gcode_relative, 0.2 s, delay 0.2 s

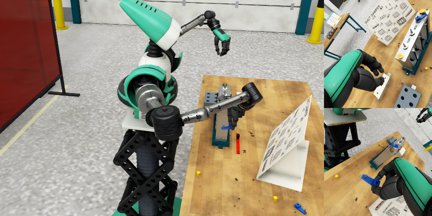R 371 -227 284, -2 -1 -100, -29 96 0, 5, tips 15 34 124, 15 62 125, 7 45 63, -11 43 55, -22 42 51. L 314 429 357, -1 0 -100, -82 57 0, 8, tips 15 -36 124, 24 -58 125, 6 -58 126, -10 -40 66, -22 -39 59. Base. Camera 269 -1426 1012, -13 86 -49, 99 16 0

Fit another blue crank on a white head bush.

T1 G91 G1 X-2.5 Y49.3 Z1.3 A-0.4 B0.1 C2.9 S0.0
T2 G91 G1 X0.0 Y0.0 Z0.0 A0.0 B0.0 C0.0 S7.8
